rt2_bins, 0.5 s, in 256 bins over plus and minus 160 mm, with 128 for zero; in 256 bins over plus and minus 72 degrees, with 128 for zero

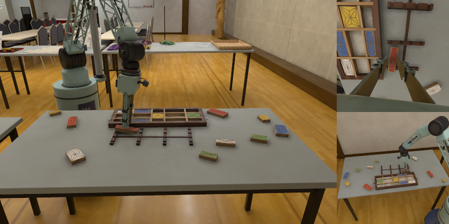R 726 -88 62, -9 -10 -99, 62 -78 2, 40. Base. Camera 1622 -699 585, -65 65 -41, 71 71 0

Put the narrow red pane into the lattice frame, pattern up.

0 127 126 115 128 128 128 197 128 128 128
